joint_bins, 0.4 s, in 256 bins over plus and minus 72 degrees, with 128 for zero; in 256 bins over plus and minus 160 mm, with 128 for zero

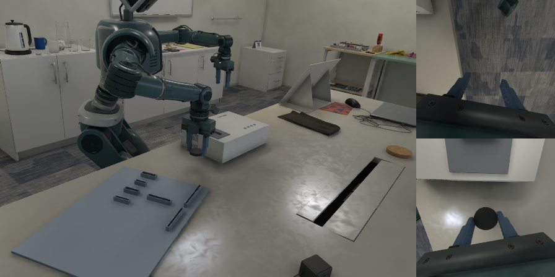R joints 61 90 -80 130 -102 75 -15, 298 -359 62, 0 1 -100, 83 -55 -1, 50. L joints 90 51 -88 102 89 -91 -100, 472 241 159, 3 1 -100, -49 87 -1, 66. Torso joints 330. Base. Camera 181 -1443 578, 13 91 -40, 99 -11 7

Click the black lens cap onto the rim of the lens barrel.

128 128 128 128 128 128 128 99 131 116 131 126 129 120 197 154 128 128 128 128
